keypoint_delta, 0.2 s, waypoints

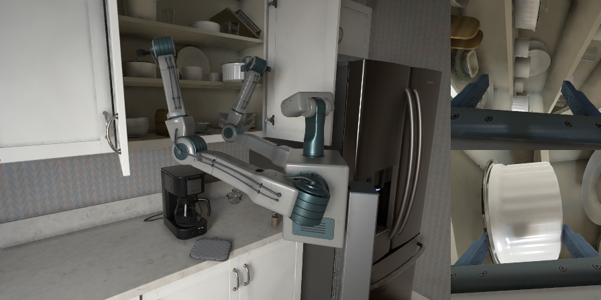R 107 -192 1491, -26 0 97, 0 100 0, 101. L -246 -195 1117, -18 0 98, 0 -100 0, 110. Camera 712, 0 17 98, 100 1 0

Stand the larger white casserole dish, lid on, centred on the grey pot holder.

R458496465497541499499461499 L499500497500500501499500501
